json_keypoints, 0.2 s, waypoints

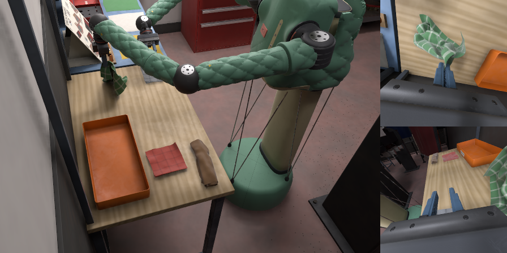R 649 -288 1006, 0 93 -36, 100 0 0, 28. L 900 -205 1051, 1 -1 -100, -1 100 -1, 2. Base. Camera 967 1176 2011, -25 -65 -72, -95 31 5
{"right": {"points": [648.3, -399.8, 1049.6, 624.6, -288.0, 1005.8, 672.7, -288.1, 1006.0]}, "left": {"points": [898.9, -204.0, 1171.4, 900.2, -193.6, 1051.3, 900.4, -216.1, 1051.5]}, "base": [0.0, 0.0, 0.000]}

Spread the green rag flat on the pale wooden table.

{"right": {"points": [648.3, -399.7, 1050.0, 624.7, -288.1, 1005.8, 672.9, -288.3, 1005.8]}, "left": {"points": [874.0, -185.5, 1221.4, 874.8, -176.1, 1101.3, 874.8, -196.1, 1101.4]}, "base": [-0.1, 0.0, 0.000]}
